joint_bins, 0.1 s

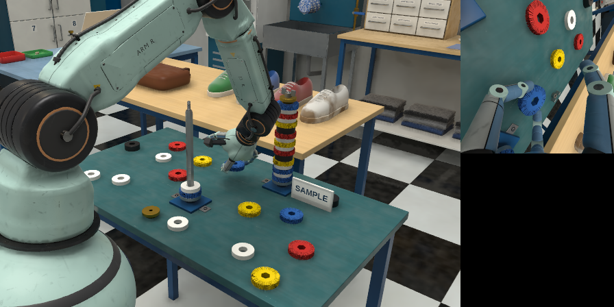R joints 3 48 98 77 41 -97, 552 130 61, 23 62 -75, 82 29 49, 89, tips 0 -15 146, 71 41 147, -52 30 147. Torso joints 279. Base. Camera -340 -626 612, 70 58 -41, 65 -76 2

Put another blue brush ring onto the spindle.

130 118 131 116 134 135 132 128 128 128 128 128 128 128 128 128 128 128 128 128
